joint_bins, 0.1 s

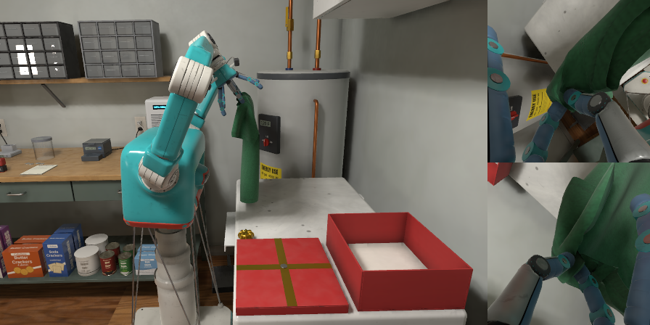R joints 153 58 -73 104 120 -102 -7, 305 -104 412, 57 1 -82, -1 100 1, 0, tips 0 -2 122, 75 0 122, 0 12 123, -76 0 122. L joints 150 54 -68 102 -62 105 -3, 301 88 414, 58 -1 -82, 1 -100 1, 1, tips 0 3 123, 83 0 119, 0 -12 123, -83 0 119. Torso joints 327. Base. Camera 306 -1214 529, 0 96 -29, 100 -1 -2

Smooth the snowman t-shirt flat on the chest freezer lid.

130 129 129 128 126 127 128 0 128 128 128 128 128 128 128 128 128 128 128 128 130 128 129 126 127 130 127 0 128 128 128 128 128 128 128 128 128 128 128 128 128 128 128 128
